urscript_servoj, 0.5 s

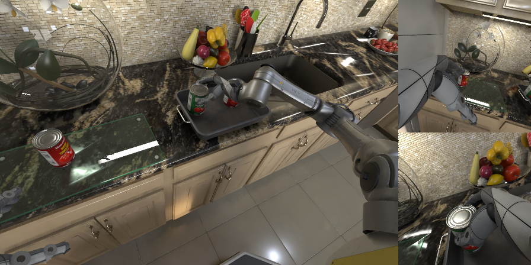R joints -10 64 24 116 -145 57 -81, 572 -545 117, 76 27 -60, 39 -92 8, 68, tips 12 10 134, 25 93 136, 7 94 136, -12 91 132. L joints 57 46 -28 91 -94 54 -142, 672 37 258, -8 -75 -65, -95 26 -18, 104, tips 9 10 133, 25 -112 135, 6 -113 135, -11 -113 131. Torso joints 726. Camera 431 53 619, 12 -63 -77, -94 -31 11
servoj([-0.1832, 1.1140, 0.4211, 2.0226, -2.5339, 0.9904, -1.4063]) # right
rq_move(89) # right
set_thumb([0.012, 0.010, 0.134]) # right
set_index([0.025, 0.093, 0.136]) # right
set_middle([0.007, 0.094, 0.136]) # right
set_ring([-0.012, 0.091, 0.132]) # right
servoj([0.9911, 0.7955, -0.4958, 1.5796, -1.6409, 0.9384, -2.4849]) # left
rq_move(0) # left
set_thumb([0.009, 0.010, 0.133]) # left
set_index([0.025, -0.112, 0.135]) # left
set_middle([0.006, -0.113, 0.135]) # left
set_ring([-0.011, -0.113, 0.131]) # left
set_torso([0.726])

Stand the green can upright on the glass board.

servoj([0.0576, 1.2201, 0.3109, 1.9989, -2.4132, 1.0947, -1.4193]) # right
rq_move(124) # right
set_thumb([0.013, 0.043, 0.128]) # right
set_index([0.024, 0.075, 0.134]) # right
set_middle([0.006, 0.083, 0.134]) # right
set_ring([-0.011, 0.086, 0.131]) # right
